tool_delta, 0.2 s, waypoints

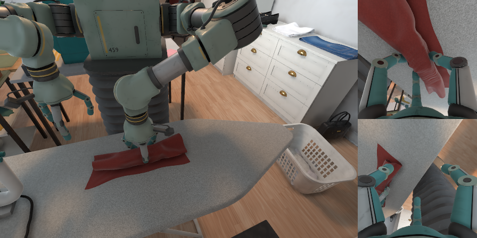R -321 373 412, 0 100 0, -30 0 95, 109, tips 0 -63 147, 54 32 147, -54 31 147. L -110 478 389, -1 100 6, 32 6 -95, 47, tips 0 35 146, 24 -18 145, -24 -18 145. Base. Camera 1394, 1 66 75, 100 -1 0

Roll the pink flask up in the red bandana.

R500500500500500500501t500500500i500500500m500500500 L500508495526500500485t500491497i497506498m503506498 B500500500
